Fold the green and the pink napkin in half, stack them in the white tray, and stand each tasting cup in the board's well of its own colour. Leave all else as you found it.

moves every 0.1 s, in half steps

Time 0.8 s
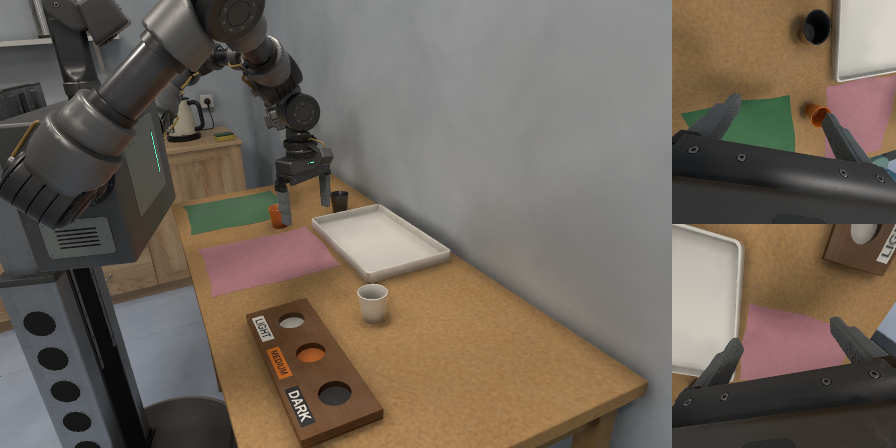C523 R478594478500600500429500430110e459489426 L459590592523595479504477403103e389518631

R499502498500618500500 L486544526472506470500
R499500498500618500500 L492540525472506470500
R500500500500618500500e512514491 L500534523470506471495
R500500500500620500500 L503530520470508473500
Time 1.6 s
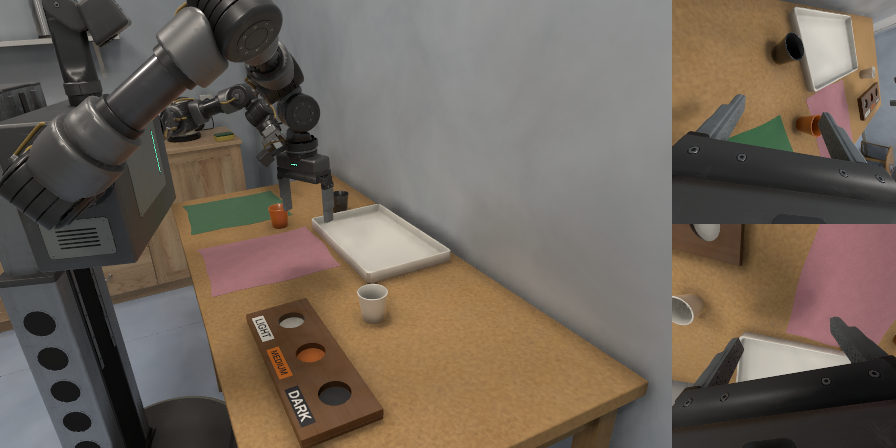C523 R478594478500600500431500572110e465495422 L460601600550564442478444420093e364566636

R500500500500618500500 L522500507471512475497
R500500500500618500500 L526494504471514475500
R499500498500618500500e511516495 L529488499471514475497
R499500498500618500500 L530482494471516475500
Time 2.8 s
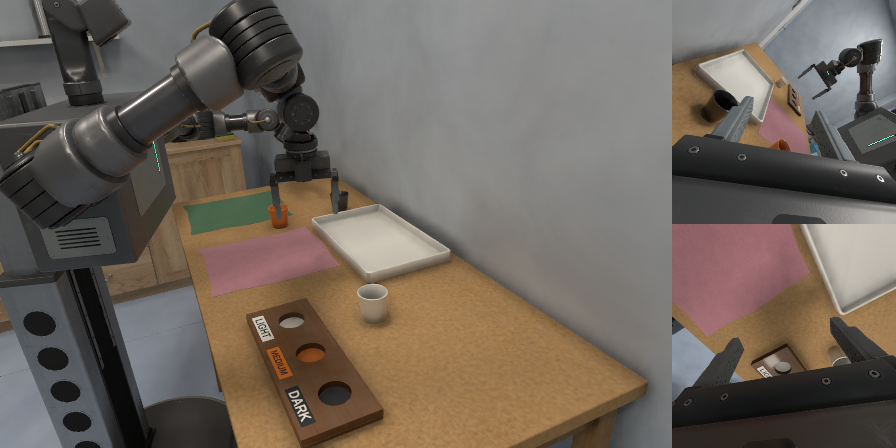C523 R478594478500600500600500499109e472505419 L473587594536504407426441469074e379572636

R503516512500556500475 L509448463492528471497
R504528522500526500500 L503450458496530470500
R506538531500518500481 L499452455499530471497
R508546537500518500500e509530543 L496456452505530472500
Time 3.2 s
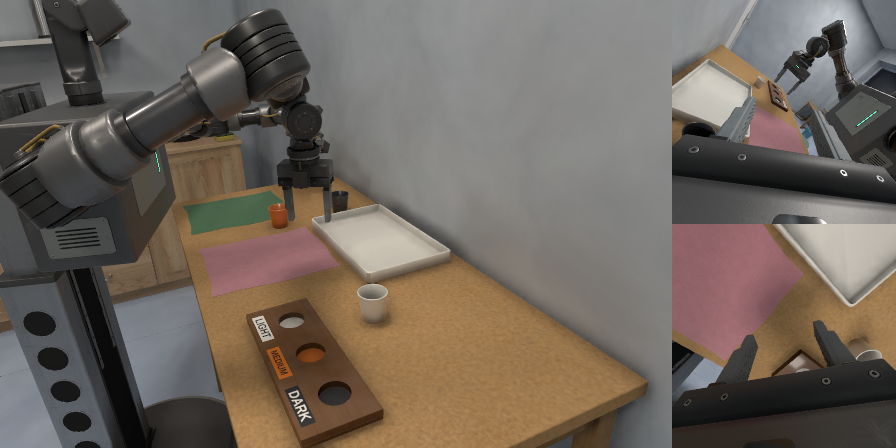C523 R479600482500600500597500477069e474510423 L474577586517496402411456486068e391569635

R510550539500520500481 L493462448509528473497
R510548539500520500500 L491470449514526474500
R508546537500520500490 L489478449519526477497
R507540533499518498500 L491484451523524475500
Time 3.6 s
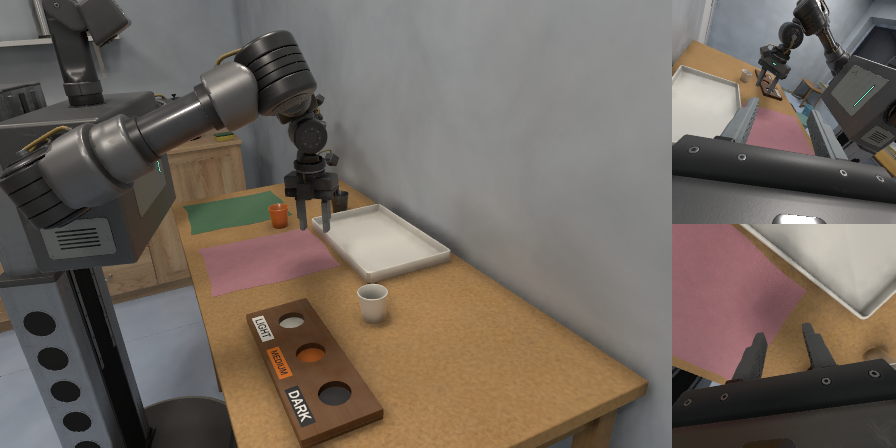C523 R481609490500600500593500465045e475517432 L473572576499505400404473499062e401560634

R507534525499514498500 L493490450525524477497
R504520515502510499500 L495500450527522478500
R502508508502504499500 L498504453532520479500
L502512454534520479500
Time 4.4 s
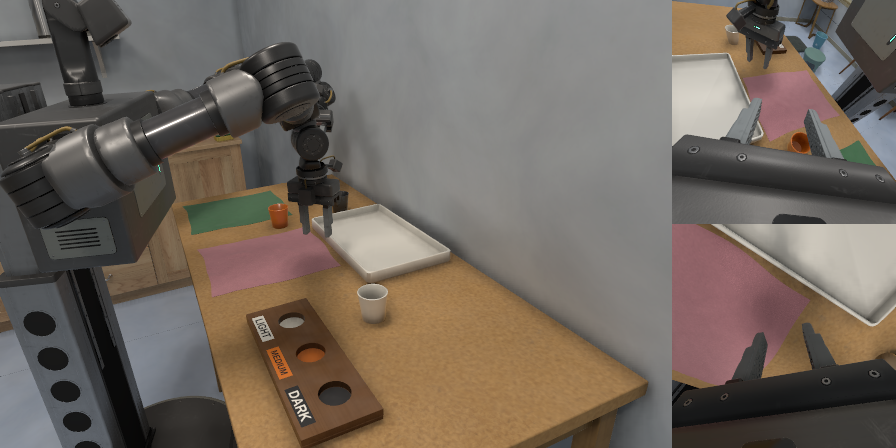C523 R481613493500600500591500459045e476521436 L474577560481548414402495519055e418538626

L518532464537514482497
L521536468537512484500
L523538469537510484500e542462462
L526542473537510484500
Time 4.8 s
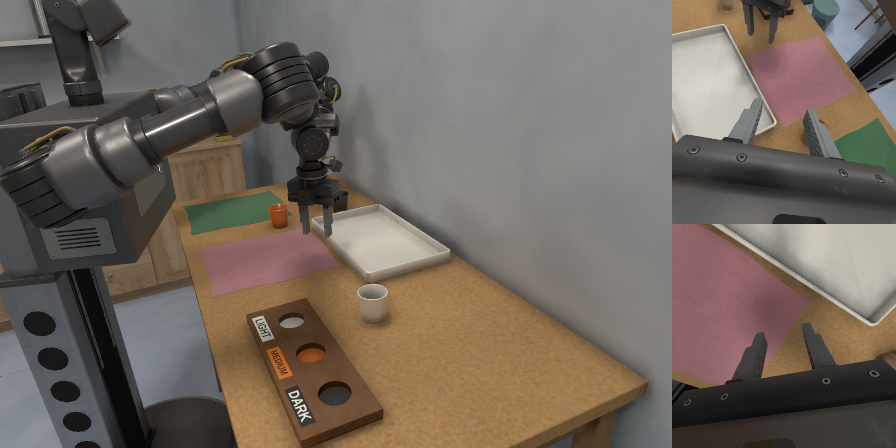C523 R481612493500600500591500459045e476521436 L478584553481569430403500526052e427531620

L528542472539510484497
L532546473539510484500
L535546474539508484500
L538550478539508484500
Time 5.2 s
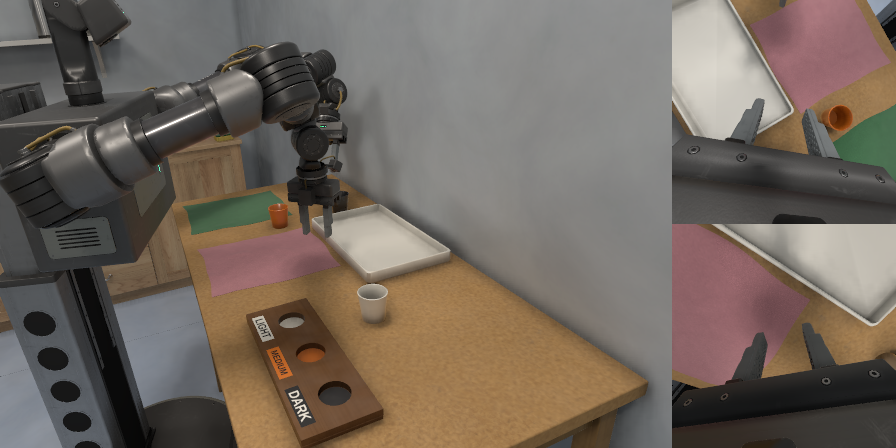C523 R481613493500600500591500459045e476521436 L485593548485586452405502533049e436526611

L538550480538508486500
L540552479540508485500
L542554479540506485496
L544554480540506485500
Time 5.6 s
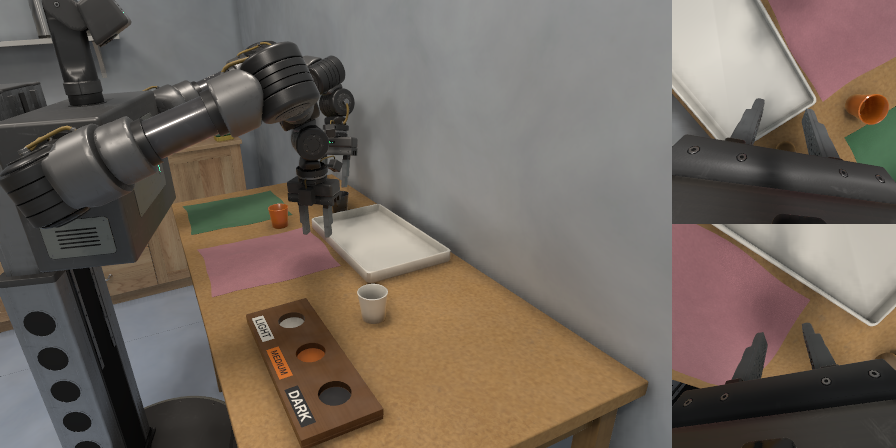C523 R481613493500600500591500459045e476521436 L492603545492597477407501538049e447523598

L545554482540504485500
L542548485534504487500
L532540489528504489500
L521524494518502491500
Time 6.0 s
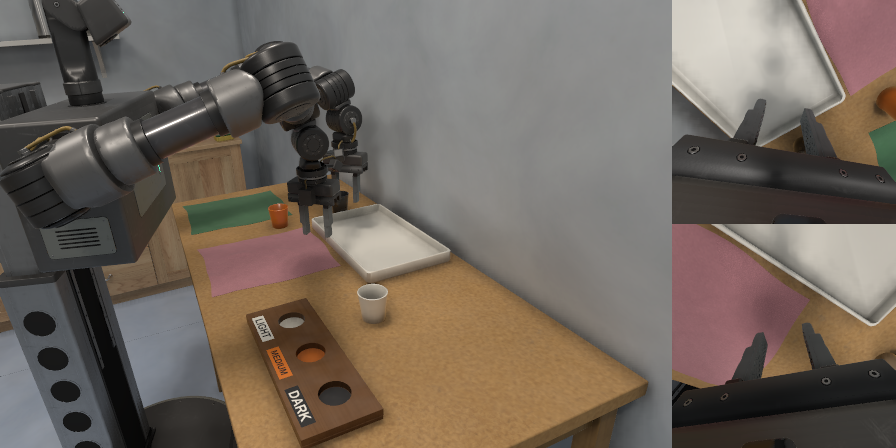C523 R482613493500600500591500459045e476521436 L500612542499600498409500541045e456524583

L510510497
hold
hold
hold
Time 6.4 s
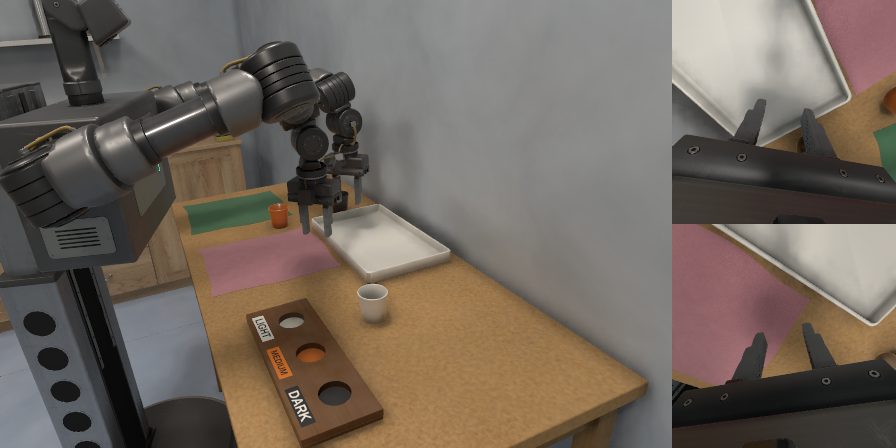C523 R481612493500600500591500460045e476521436 L501613542500600500409500541045e457524581

B500500501
B499500506
B498500517
B496500530
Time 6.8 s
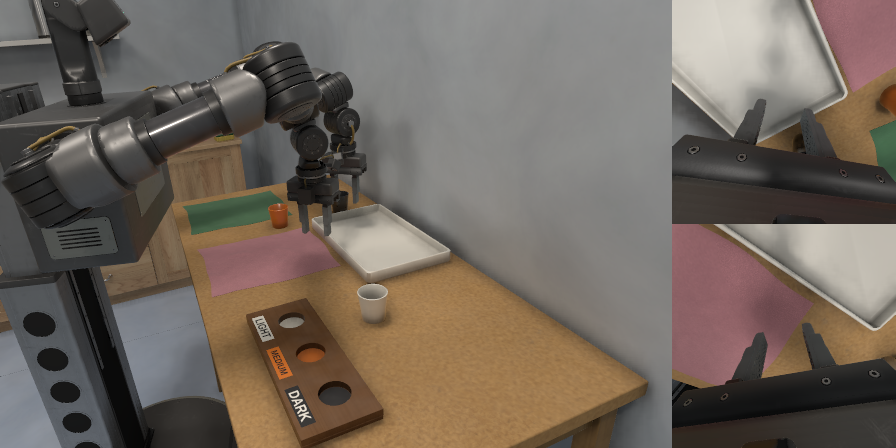C523 R481613496500600500593500462045e477521438 L498613546500600500407500538045e455524582

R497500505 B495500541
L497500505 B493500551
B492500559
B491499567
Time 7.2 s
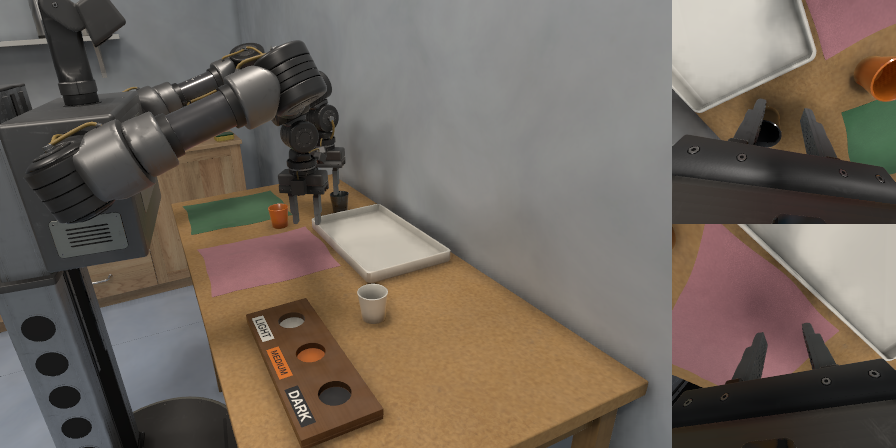C523 R473613514500600500597500477045e478521454 L483613566500600500403500523045e436524594

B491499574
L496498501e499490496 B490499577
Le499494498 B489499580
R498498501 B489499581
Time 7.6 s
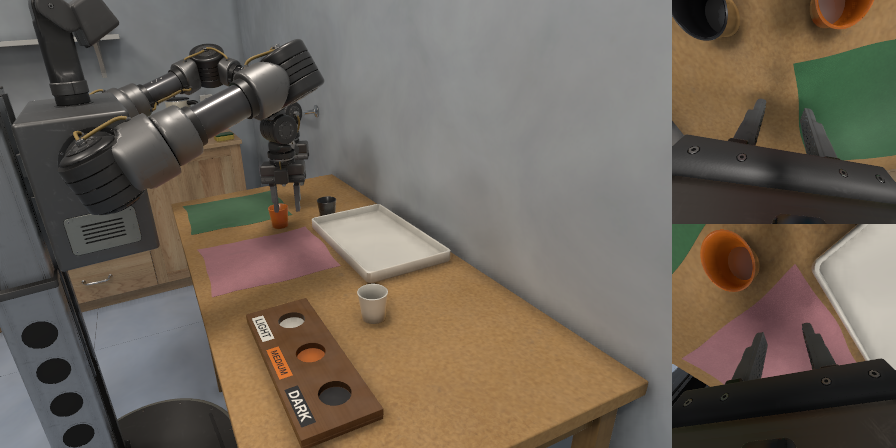C523 R457613537500600500600500500045e476521479 L455613590500600500400500500045e404523606

B489499581
B490499578
B490499575
B491499568
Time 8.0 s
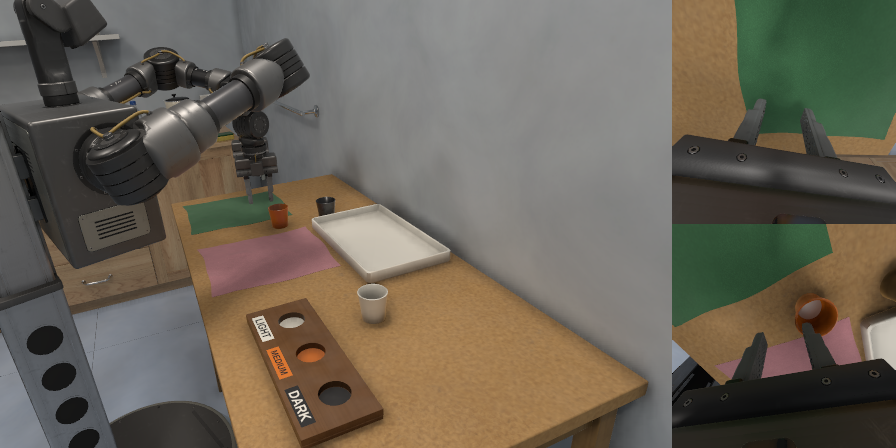C523 R437613556500600500597500522045e468521504 L423613606500600500403500478045e368524611

R501500498 B492499559
B493500551
L504500499 B495500541
B496500531
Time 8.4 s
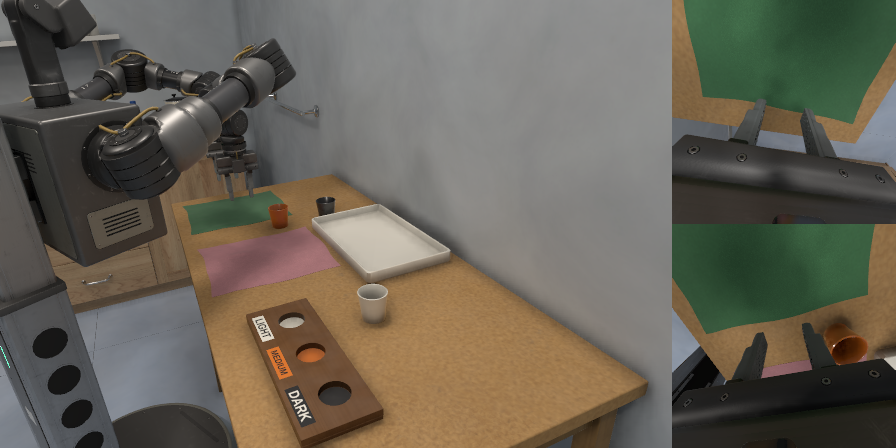C523 R422613564500600500593500536045e460521519 L401612613500600500407500464045e345524609

R502500499 L504500499 B498500520
hold
R503500497 L503500497
L504500499
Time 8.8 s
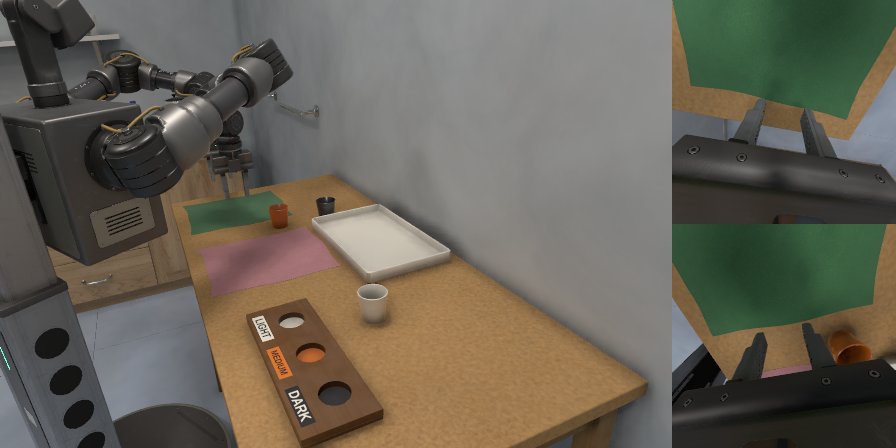C523 R420613566500600500592500538045e458521522 L398613613500600500407500462045e340524608

hold
hold
hold
R503514495500496500500 L500514506500496500500
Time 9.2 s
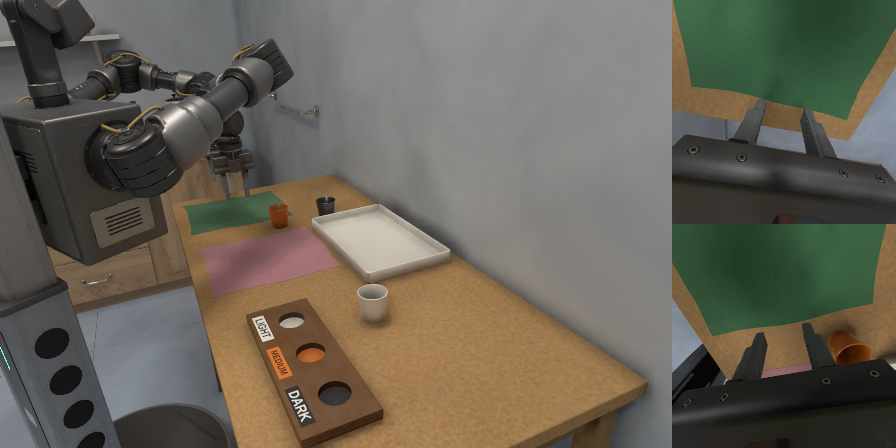C523 R420613565500600500592500538045e458521522 L398613613500600500407500462045e340524608

R506532490500494500500 L500532515500494500500
R504554493 L502556516
R502566499500502500500 L505568513500502500500
R499570502 L506570509500504500500
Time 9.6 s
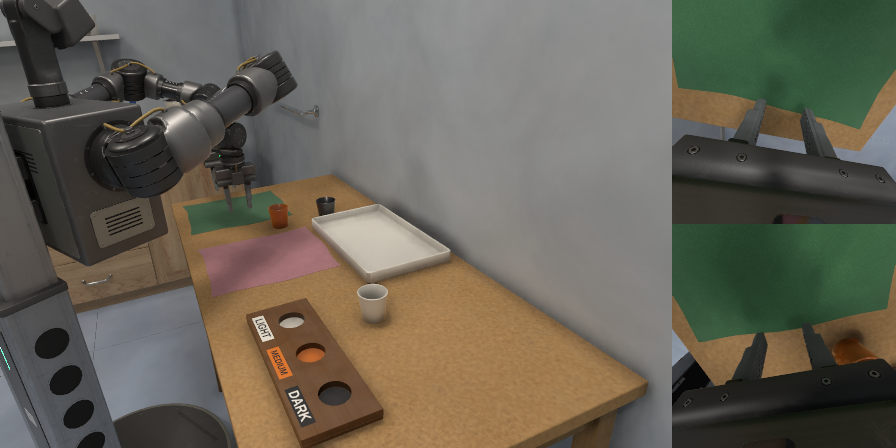C523 R421623564500600500592500539045e459528523 L399623616500600500408500461045e342530610

R499560502500504500500 L506560507500504500500
R499546502 L505546503
R500532500 L502532499
R500526500 L500524500
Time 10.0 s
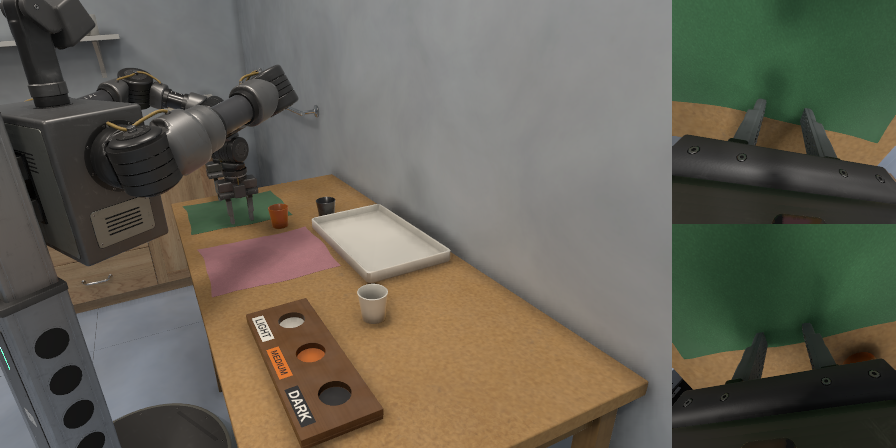C523 R421632565500600500592500538045e459535525 L400632617500600500408500462045e344537610

R500520500 L500520500
R500512500 L500514500
R500512500
hold
hold
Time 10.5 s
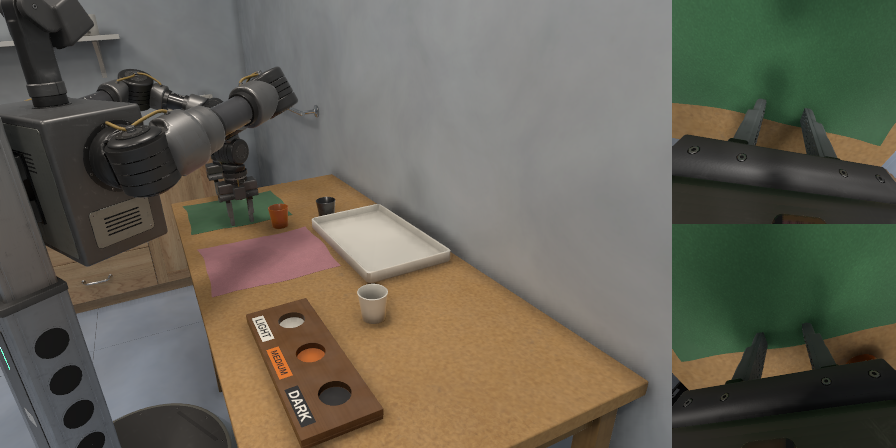C523 R421633565500600500592500538045e459536526 L400633617500600501408500462045e345538610

R500510500500502500495 L500510500498502501496
R500508500500502500490 L500508500498502501490
R500508500500502500490 L500508500498502501490
R500508500500502500490 L498508499500502500490
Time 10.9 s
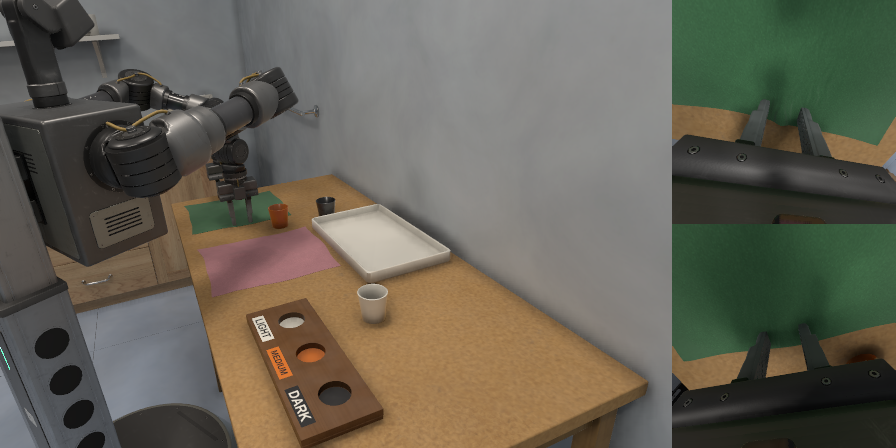C523 R421633565500600500593500537035e459536525 L400633617500600500407500463037e345538610

R500508500500500500490e493500504 L498508499500500500490
R500508500500500500490 L500508500498500501490
R502508501500498500490 L502508501498498501490
R502506501500498500490 L502506501498498501490
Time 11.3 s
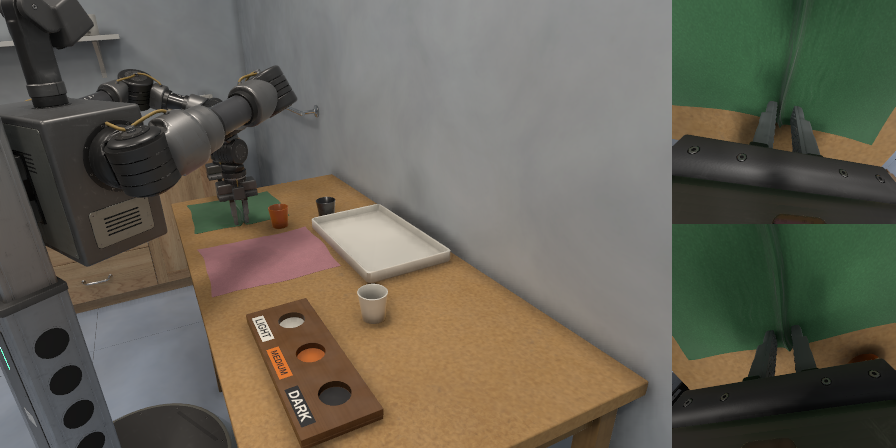C523 R421633565500600500593500538017e459536526 L400633617500600500407500462019e345538610

R504506501500500500490 L500506500500500500490
R502504499500500500491 L498504501500502500491
R502504499500500500494 L498504501500502500495
R500504500 L498504501498500501495
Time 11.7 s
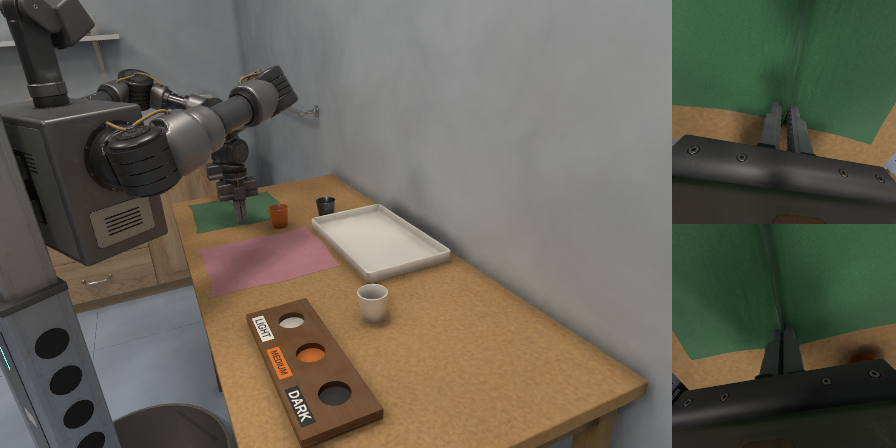C523 R421632565500600500593500538002e459536525 L400633617500600500407500463009e344538610

L498504501498500501495
hold
hold
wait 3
R500490500 L498490501
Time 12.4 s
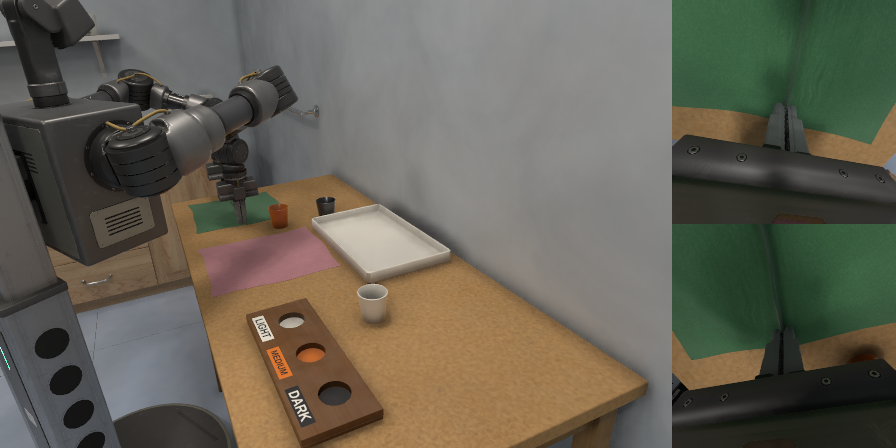C523 R421632565500600500593500538002e459536525 L400633617500600500407500463002e344538610

R500472500 L498472501500498500500
R500450500 L500450500e495462495
R500434500 L499434498
R504418499499500498500 L504416499
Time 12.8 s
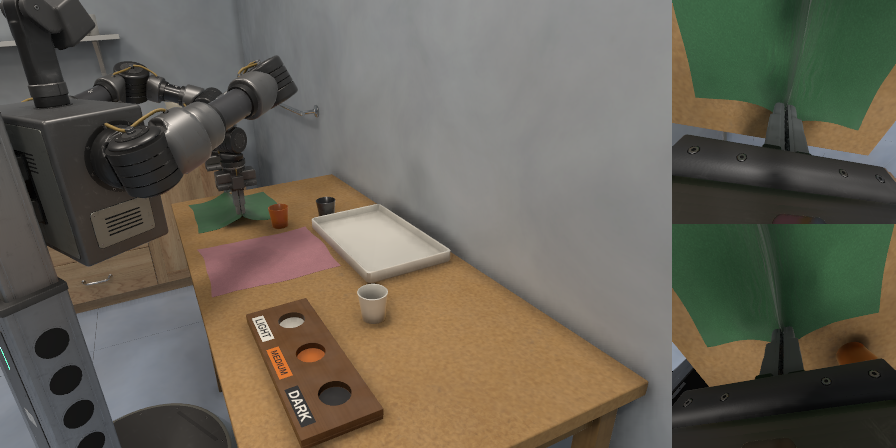C523 R421623565500600501593500538002e459530524 L400623617501600500408501462002e343532609

R509404502501500496500e491426482 L507404502501500498500
R516394506502500493500 L516394506502500493500
R519392509504500491500e478408473 L519392508504500491500
R523390510503500489500e469402469 L523388510504500491500e491426475
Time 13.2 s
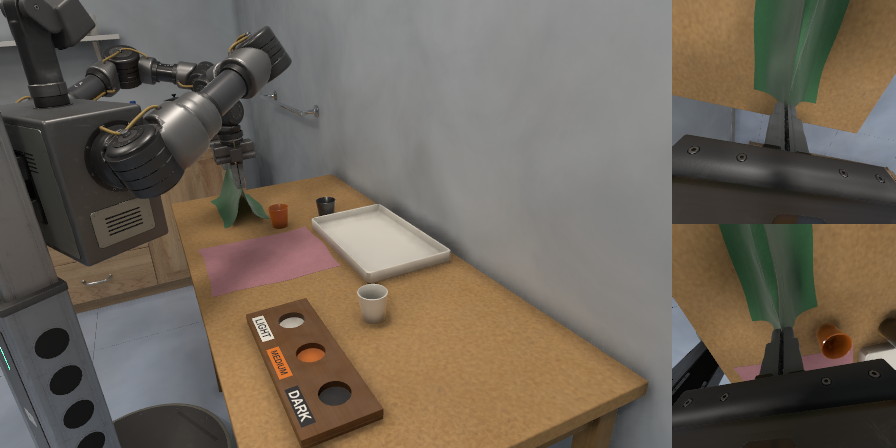C523 R424603566505600502592495538002e458515520 L403603618505600502408505462002e340520607

R528390511503500489500e467406467 L527390509505500488500e496422468
R539392515505496488500e471418466 L532392512505496488500e498428468
R553404519507490486500e474430465 L535402514507490488500
R572428531509482485500e486448469 L539422517509482485500
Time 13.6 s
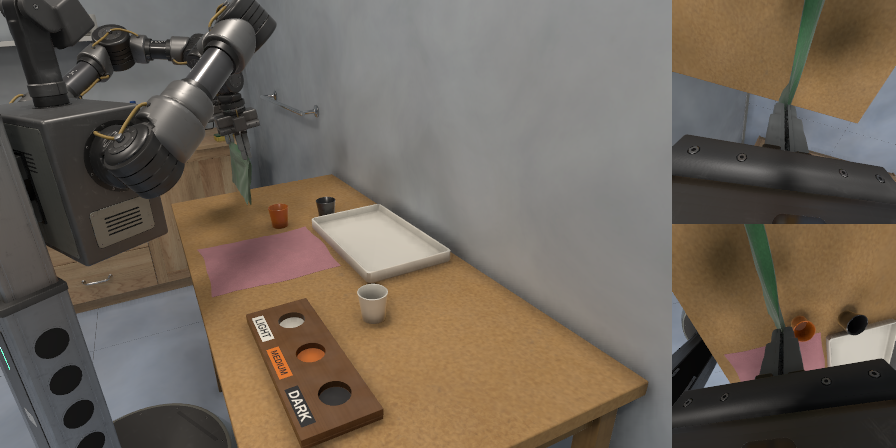C523 R432583570513599507590485541002e452498513 L409582621513599506410514459002e340507601

R589452541511474485500 L544446517511474485500
R601478548511468485500 L544474517511468485500
R604494551511464485500 L545488515513464486500
R603502554511464487500 L545498513513464486500
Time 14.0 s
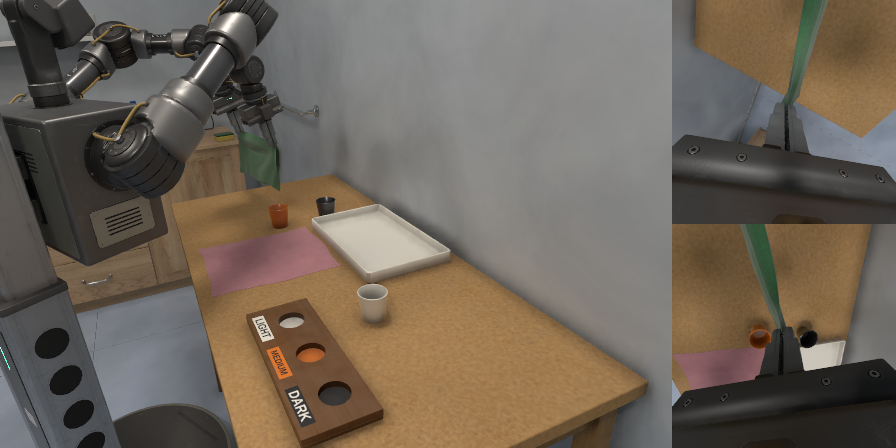C523 R451578579519597517577474558002e454495509 L417577624520596518423526442002e343505599

R600502557513464486500e527514493 L546502509511464487500
R600502557513464486500e526516495 L547504506511464487500
R596500558513464486500 L547504506511464487500
R591500557511466487500e533534502 L545502505512466489500
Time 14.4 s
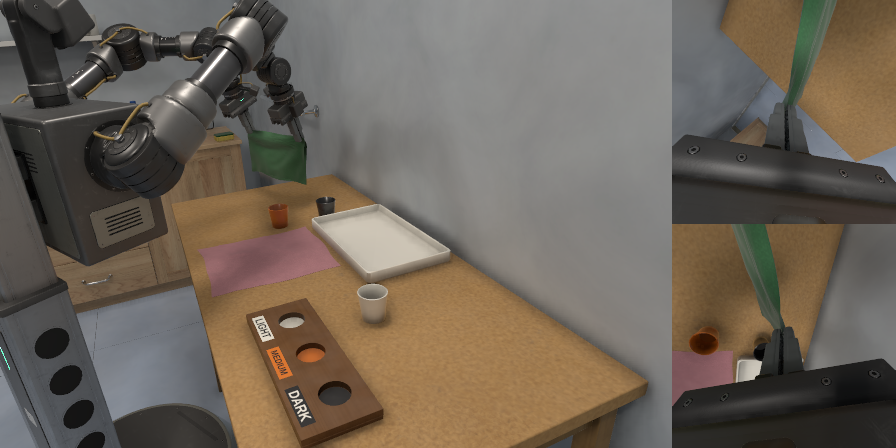C523 R470578590522593529559463572002e459499509 L426578625522593530441537428002e350507597

R582500553512468489500e533538506 L542504503510468489500
R563502542508474492500e528536505 L533504502508476492500
R543500530507482494500 L525504502506482492500
R521500517 L513500501
